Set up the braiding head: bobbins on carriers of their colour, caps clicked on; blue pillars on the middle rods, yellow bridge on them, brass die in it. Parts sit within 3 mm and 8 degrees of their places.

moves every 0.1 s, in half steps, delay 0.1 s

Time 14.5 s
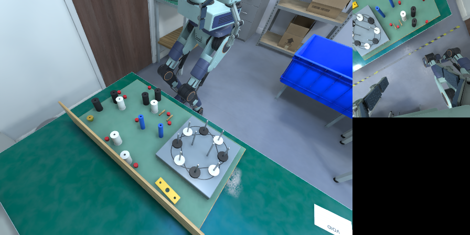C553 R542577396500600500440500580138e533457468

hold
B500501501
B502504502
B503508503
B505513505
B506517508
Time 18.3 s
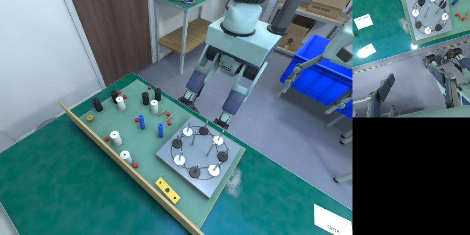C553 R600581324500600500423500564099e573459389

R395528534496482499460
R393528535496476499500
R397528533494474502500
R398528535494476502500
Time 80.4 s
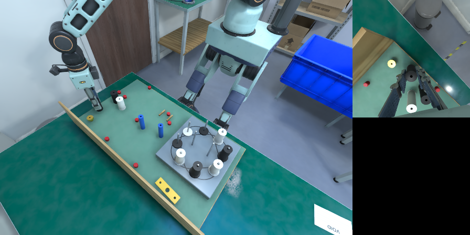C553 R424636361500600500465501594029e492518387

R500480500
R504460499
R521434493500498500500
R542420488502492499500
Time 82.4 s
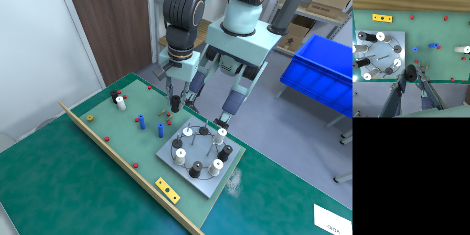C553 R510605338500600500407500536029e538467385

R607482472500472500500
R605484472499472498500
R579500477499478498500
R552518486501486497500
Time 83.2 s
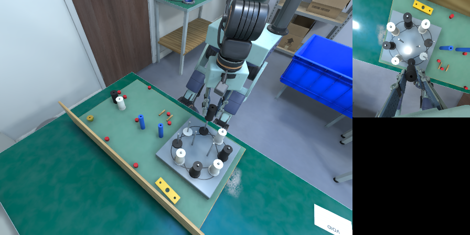C553 R537607331500600500401500510029e549465381

hold
hold
hold
R499506498
R499514498
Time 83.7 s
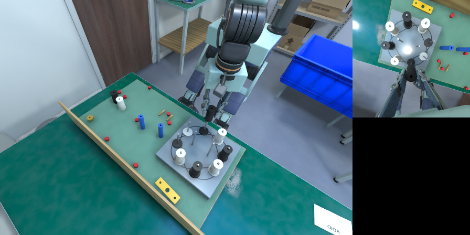C553 R537608331500600500401500511029e549466380

R499520498
R500522500
R500538500
R500554500
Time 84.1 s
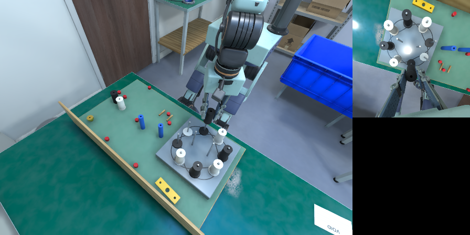C553 R537611331500600500401500511029e548468377

R500562500
R500558500
R500544500
R500528500
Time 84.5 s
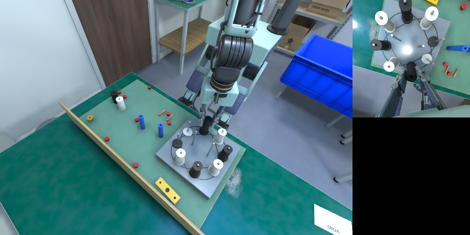C553 R537624331500600500401500511029e545475368

R500512500
hold
hold
R500502500500500500515
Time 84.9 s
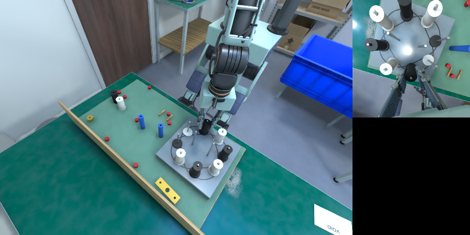C553 R537627331500600500401500511029e544477366

hold
hold
hold
hold
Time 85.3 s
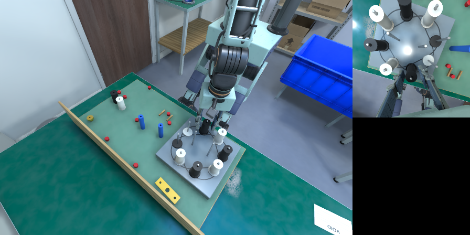C553 R537627331500600500401500511044e544477366

hold
R501490502
R500474500
R500448500
R500420500e510454560
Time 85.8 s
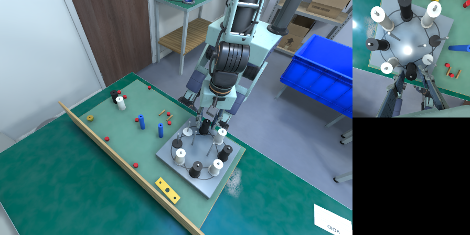C553 R537624331500600500401500511044e545474370

R491402503
R476400510
R465418514500508500500
R460450518500520500500
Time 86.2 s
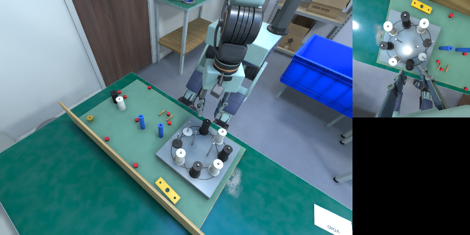C553 R534603332500600500401500511044e548463386

R456476519500530500500
R450490521499534503500
R443498524499536503500
R438508528499536503500
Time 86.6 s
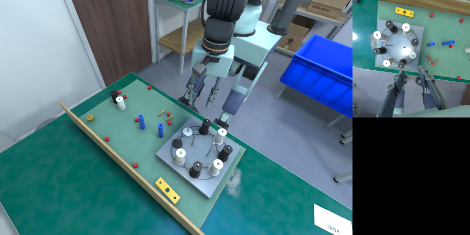C553 R524598337499600499406499533044e548462390

R432514530499536503500
R432514530499536503500
R434514529499534503500
R433516532499536503500
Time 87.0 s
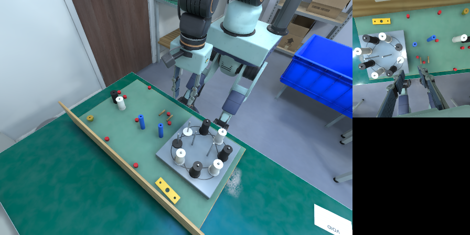C553 R512601342497600499416499554044e544463390

R433516532499536503500
R432514530499534503500
R432514530499534503500
R432516530499536503500
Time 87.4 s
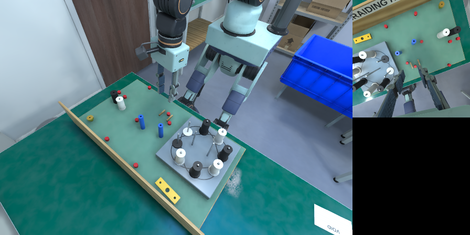C553 R495604349496600499435498576044e537466389

R432516530499536503500
R432514530499534503500
R435514531501534502500
R433516532499536503500
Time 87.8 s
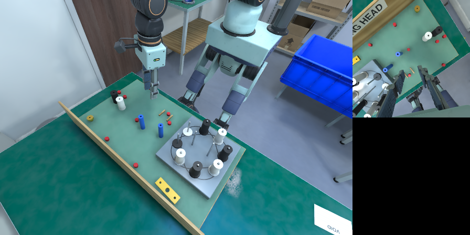C553 R483607355495600499455498589044e531469388

R432516530499536504500
R432514530499534504500
R434514529499534503500
R433516532499536503500
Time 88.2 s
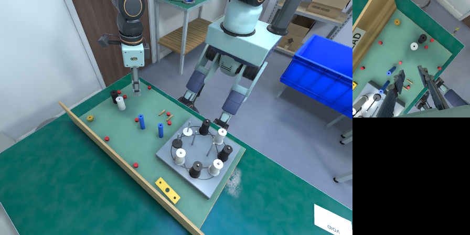C553 R468610361493600500480498598044e525474387

R433516532499536503500
R432514530499534503500
R432514530499534503500
R434516529499534503500
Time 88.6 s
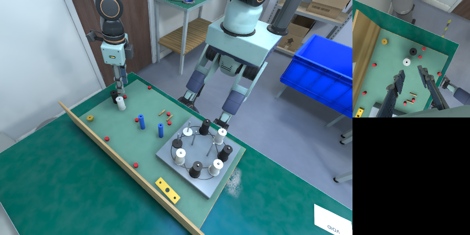C553 R451614369492600502510499599044e515483386

R445522525499528503500
R460530518499520503500
R480534509499510503500
R492530503501504502500
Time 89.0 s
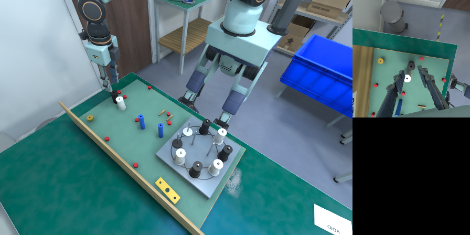C553 R441620373492600503529500596044e508490385

R498518501
hold
hold
hold
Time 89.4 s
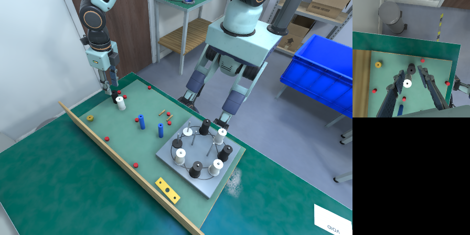C553 R440623374491600503529500596044e508492385

hold
hold
R502512499
R502524499
R500540500
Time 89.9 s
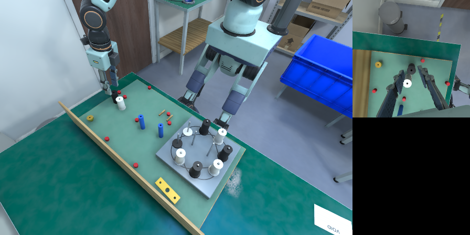C553 R441624374491600503529500596044e507492385

R500548500
R500544500
R500532500
R501522502
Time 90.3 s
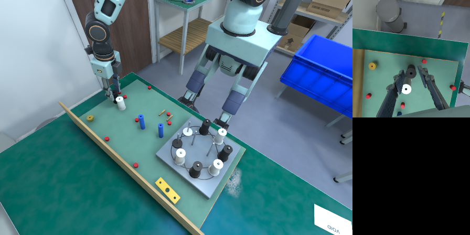C553 R441633374491600503529500596044e504498383

R500514500
R500506500
R500502500
hold
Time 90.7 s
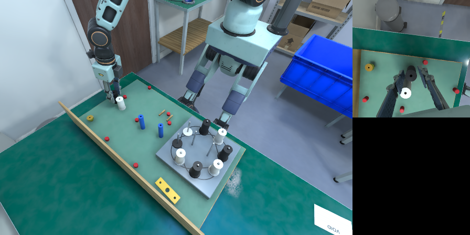C553 R441636374491600503529500596044e503500383

hold
R500500500500500500460
R500500500500500500460
R500500500500500500460
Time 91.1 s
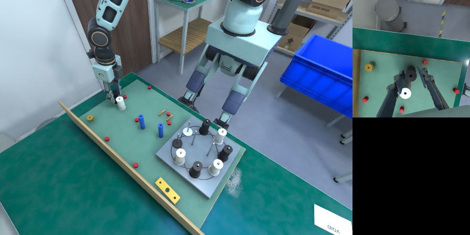C553 R441636374491600503529500596039e503500383

R500500500500500500466
hold
hold
R500498500
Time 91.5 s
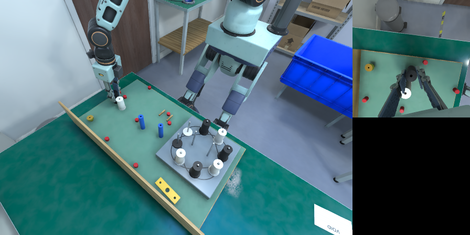C553 R441636374491600503529500596029e503500383

R500482500
R502460499
R505428496
R511408490
